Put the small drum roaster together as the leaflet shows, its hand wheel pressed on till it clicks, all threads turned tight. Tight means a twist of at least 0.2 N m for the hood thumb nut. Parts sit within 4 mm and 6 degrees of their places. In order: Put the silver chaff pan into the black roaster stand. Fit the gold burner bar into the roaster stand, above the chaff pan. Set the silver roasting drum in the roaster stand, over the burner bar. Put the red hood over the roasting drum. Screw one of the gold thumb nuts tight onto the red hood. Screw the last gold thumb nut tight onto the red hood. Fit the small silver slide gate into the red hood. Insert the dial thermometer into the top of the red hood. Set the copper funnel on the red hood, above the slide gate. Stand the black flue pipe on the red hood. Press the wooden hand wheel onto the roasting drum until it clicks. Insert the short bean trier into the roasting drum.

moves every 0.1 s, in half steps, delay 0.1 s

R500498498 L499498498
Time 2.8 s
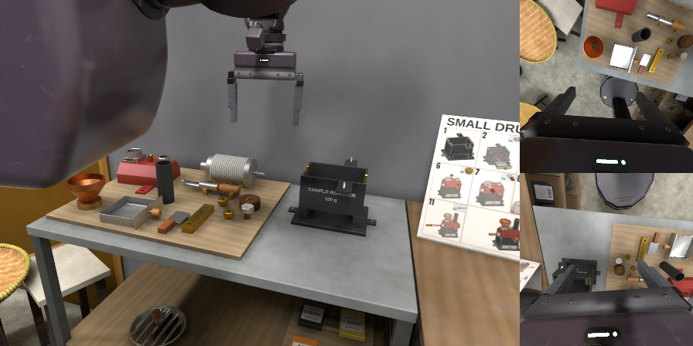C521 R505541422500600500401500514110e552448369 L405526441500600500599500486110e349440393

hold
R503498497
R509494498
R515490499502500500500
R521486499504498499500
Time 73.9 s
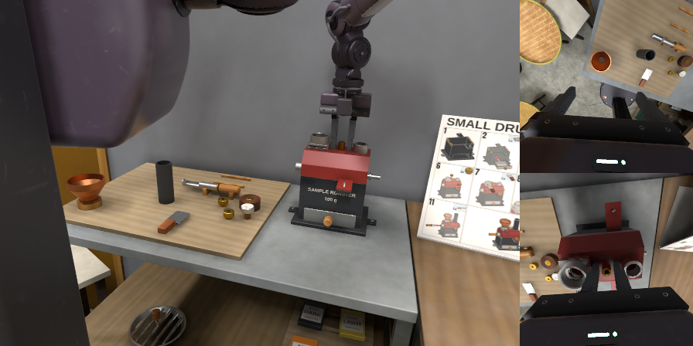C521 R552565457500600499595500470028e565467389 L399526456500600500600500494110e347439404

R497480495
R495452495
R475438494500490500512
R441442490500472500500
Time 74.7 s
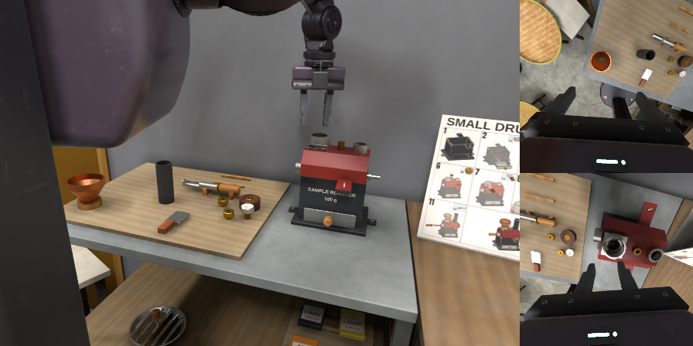C521 R531550454500600500600500504040e563461389 L398526456500600500600500494110e347439404

R387502484500446502500
R389514484500446502500e455490551
R405538484500444502500e451494552
R429574488500444500500e457516552
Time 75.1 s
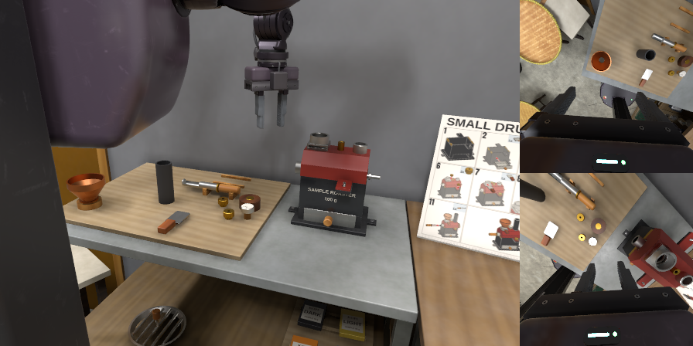C521 R506551451500600500589500545040e555458398 L399526456500600500600500494110e347439404

R446598492500446500500e459538554
R452604493500446502500e457544552
R455604492501446502500e452544548
R455602492501446502500e448550545
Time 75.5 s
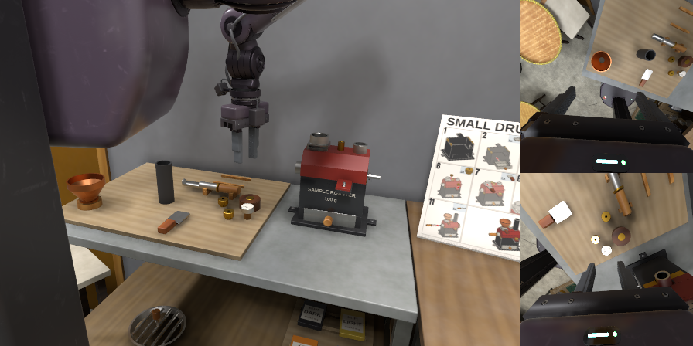C521 R493573449500600499562501579040e545464410 L398526456500600500600500494110e347439404

R459588492502454500500e463564535
R467570492502464500500e472558524
R479546495502476500500
R492518498
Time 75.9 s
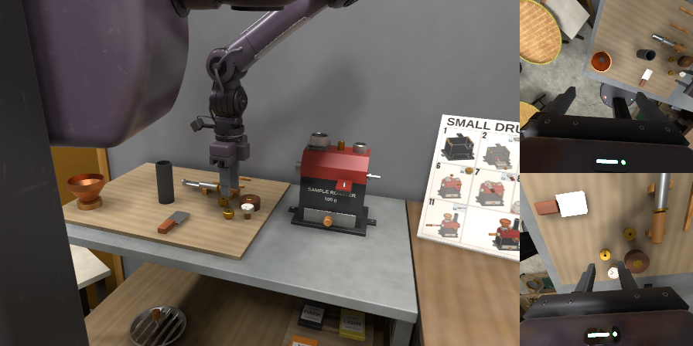C521 R485592448500600499533500594040e537476418 L398526456500600500600500494110e347439404

R500502498500498500500
hold
hold
hold
hold
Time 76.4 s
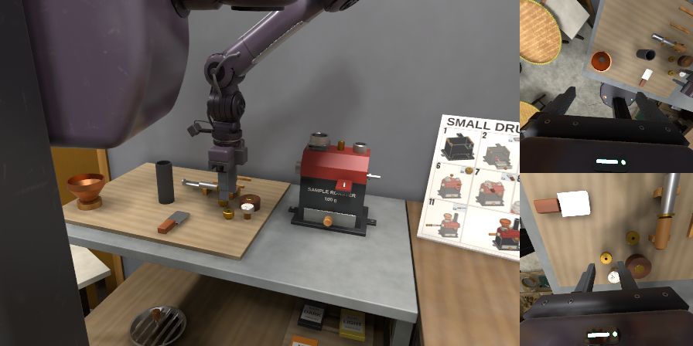C521 R484593448500600499531500595040e535477419 L398526456500600500600500494110e347439404

R504498499
R505498497
hold
hold
R500520498e501524502
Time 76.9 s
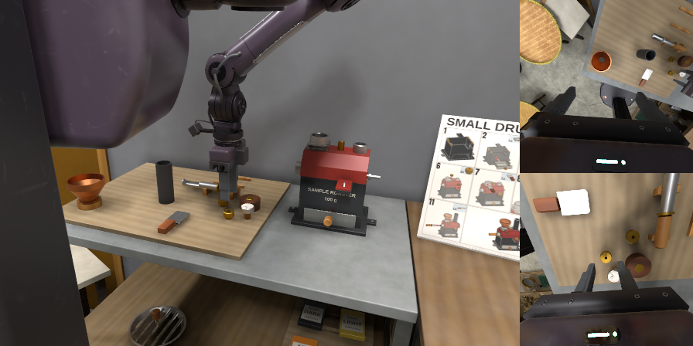C521 R485593448500600499531500595040e535477418 L398526456500600500600500494110e347439404

R499542496501500502500e502548500
R499548494e495546503
R500544498e494544501
R499536498e496538499
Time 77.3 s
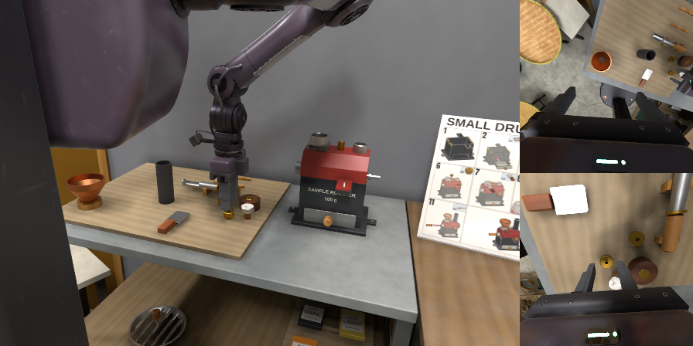C521 R485600447500600500531500595040e536484418 L398526456500600500600500494110e347439404

R501526496e496530499
R501514496e498516500
Re496506501
hold
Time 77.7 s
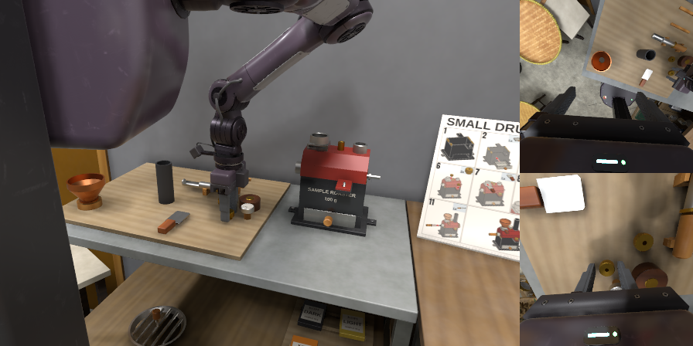C521 R485607447499600500531500595040e536490418 L398526456500600500600500494110e347439404

R500498498500500500460
hold
hold
hold
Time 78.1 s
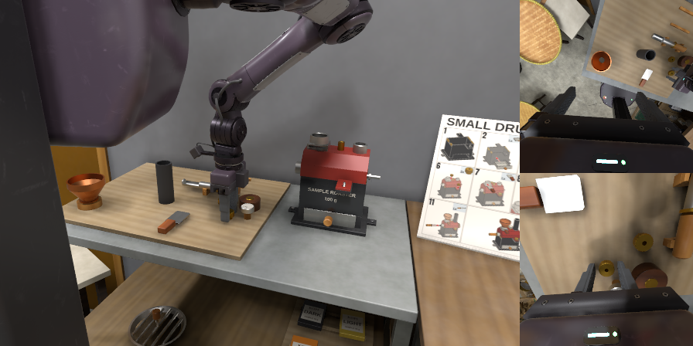C521 R485607447500600500531500595039e535490418 L398526456500600500600500494110e347439404

hold
hold
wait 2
R507468497500498500500
R520438494500496500500
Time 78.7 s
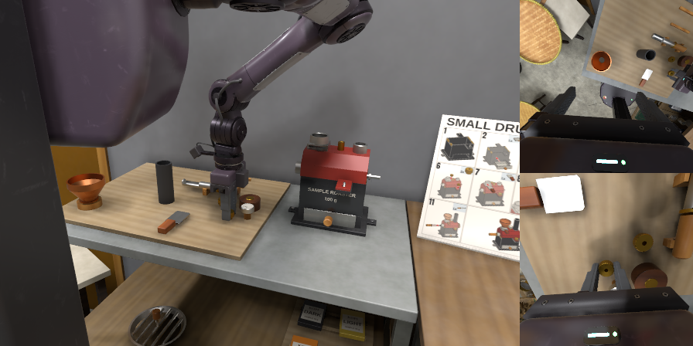C521 R485607447499600500531500595026e535490418 L398526456500600500600500494110e347439404

R555434486500492500500
R590442476500488500500
R605446471500484500500e583470433
R609448472500484500500e582482421
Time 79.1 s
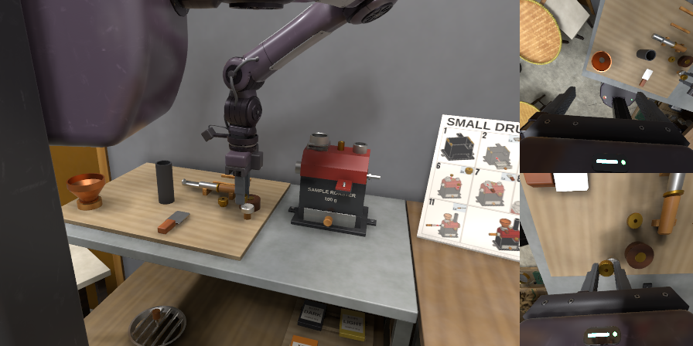C521 R496593445500600500525500597026e548481411 L398526456500600500600500494110e346439404

R609448474500484500500e570476418
R606448475500484500500e561484416
R605446473499484498500e553498412
R607448472499484498500
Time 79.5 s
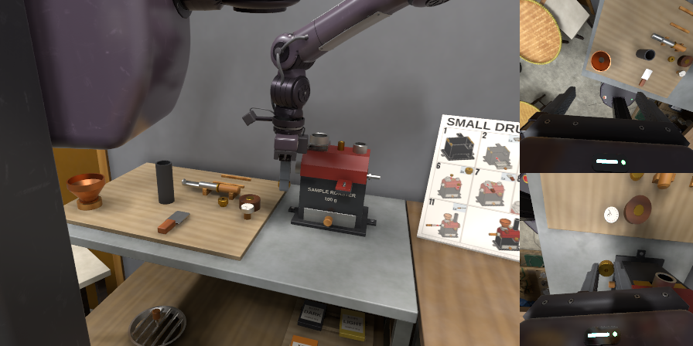C521 R520582439499600501512499599026e565476391 L399526456500600500600500494110e347439404

R607448474500484500500
R598454476500484500500
R572484480499488498500
R544514488499494498500
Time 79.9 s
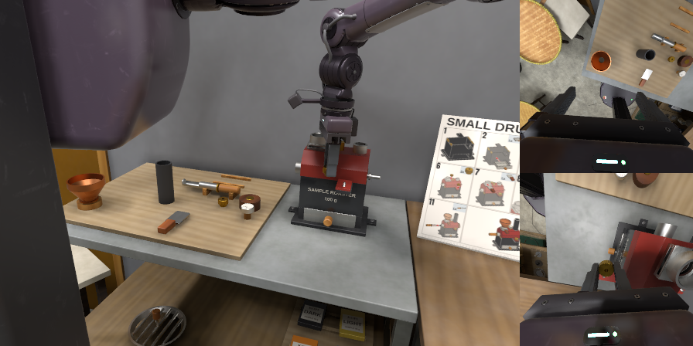C521 R544571434499600501500499600026e574477370 L399526456500600500600500494110e347439404

R519516496
hold
hold
hold
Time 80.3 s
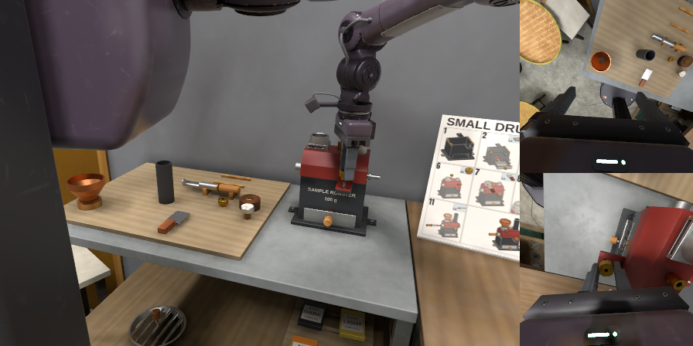C521 R550573433500600500497500600026e574478368 L399526457500600500600500494110e347439404

hold
hold
R496498499
R494498499500498500500
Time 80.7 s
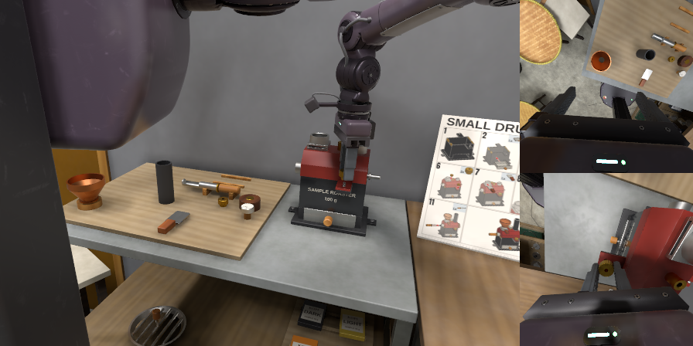C521 R550573432500600500497500600026e574478368 L399526456500600500600500494110e347439404

hold
hold
hold
hold
R499502498500502500500
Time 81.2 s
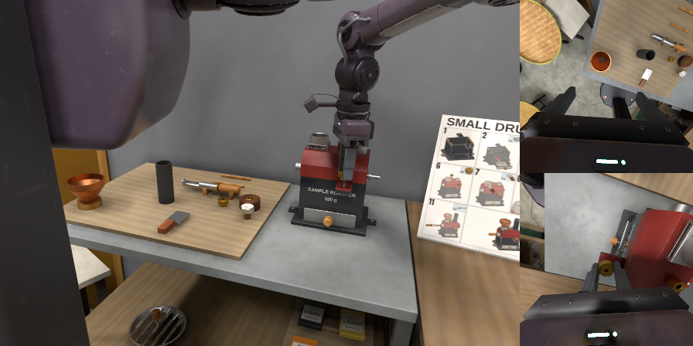C521 R550573432500600500496500600026e574478368 L399526456500600500600500494110e347439404

R501504496
R501504496
R499506498
R497506497
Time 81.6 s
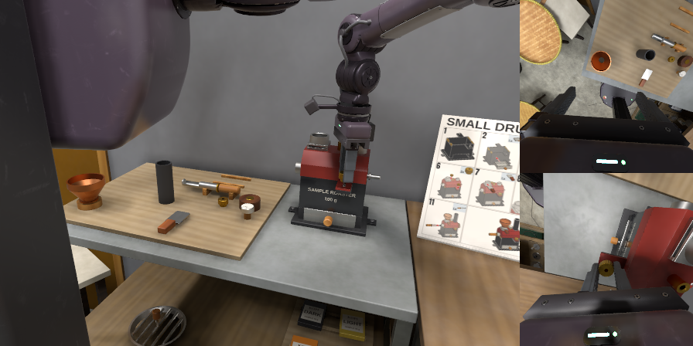C521 R550574432499600500497500600026e574478368 L399526456500600500600500494110e347439404

R499504498
R499506498
R499506498
hold
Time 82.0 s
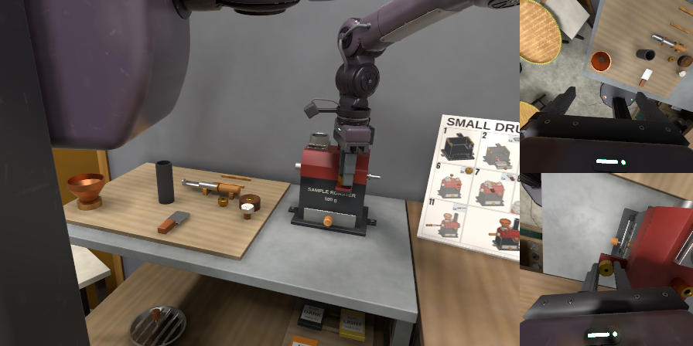C521 R550576432500600500497500600026e574479368 L399526456500600500600500494110e347439404

hold
R497502497500550500500
R497502497500598500500e499498504
R497502497502614500500
R497502497500616500500
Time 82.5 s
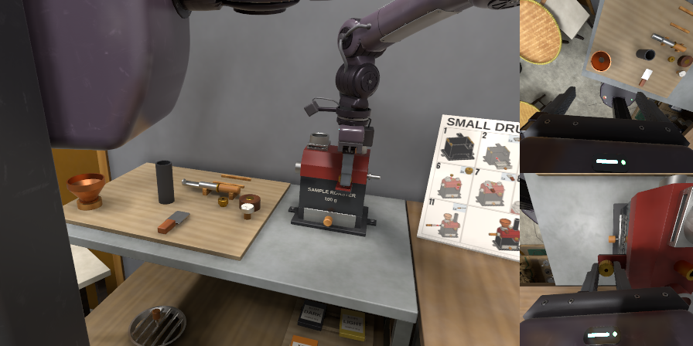C521 R550576432499600500533500594026e574479368 L399526456500600500600500494110e347439404

R495502497500616500500
R495502497500616500500
R495502497500616500500e497498505
R495502497500616500500
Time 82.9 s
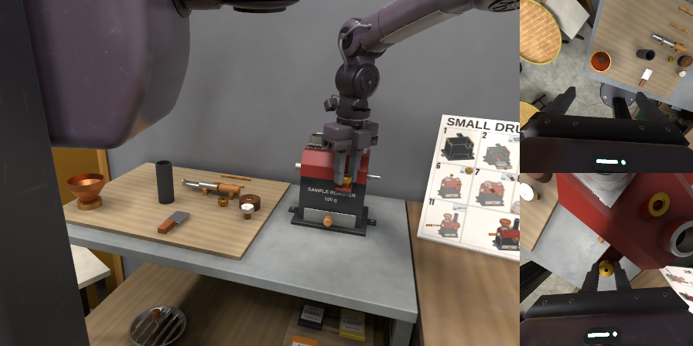C521 R550576432500600500594500534026e575480368 L399526456500600500600500494110e347439404

R495502497500616500500
R495502497500616500500
R494502499500616500500
R494502499500616500500
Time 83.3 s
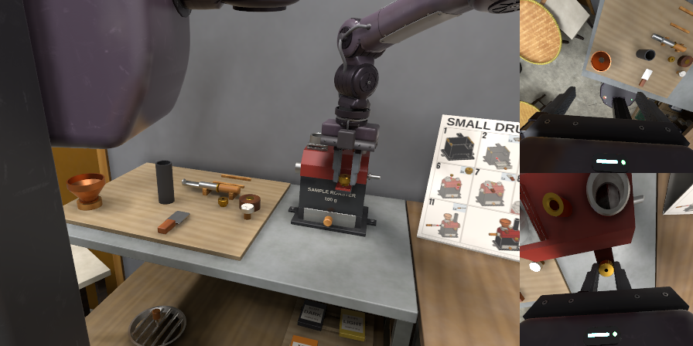C521 R550576432500600501586500449026e575480367 L399526456500600500600500494110e347439404

R494502499500616500500e497498512 Le503500503
R494502499500616500500
R496502499500616500500
R496502499500616500500
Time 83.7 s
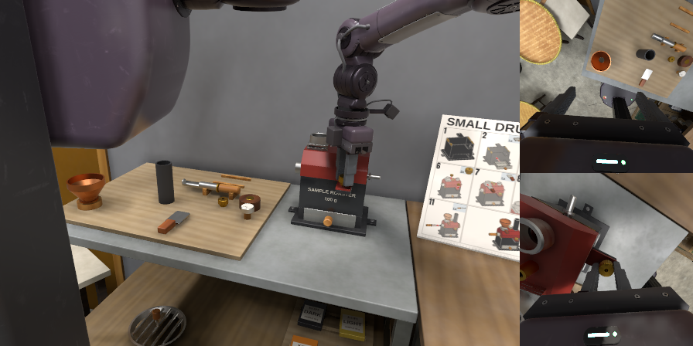C521 R549576432501600500515500401026e574481368 L399526456500600500600500494110e347439404

R496502499500616500500
R496502499500616502500e500500510
R496502499500616502500
R496502499500616500500
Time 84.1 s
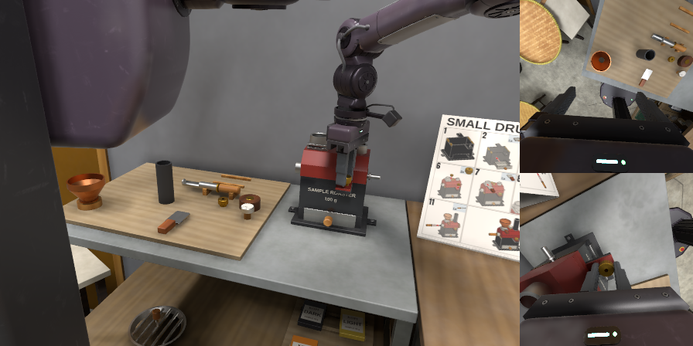C521 R550576432500600500433500426026e574481368 L399526456500600500600500494110e347439404

R496502499500616500500
R498502500500616502500
R499502498500616502500e501500504
R499502498500614500510
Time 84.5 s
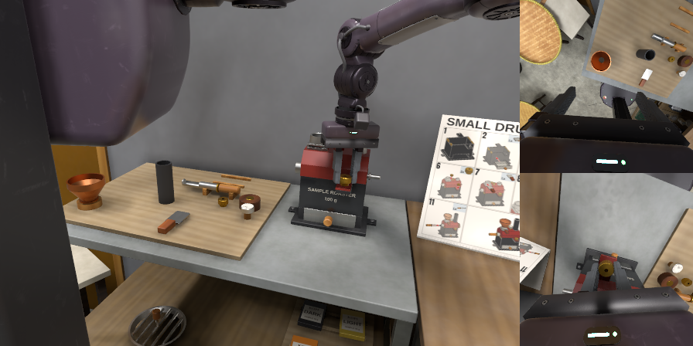C521 R550576432500600499400500505026e574482368 L399526456500600500600500494110e347438405

R497502497500600500507
R497502497502574500500
R497502497500512500500
R498500500500452500500
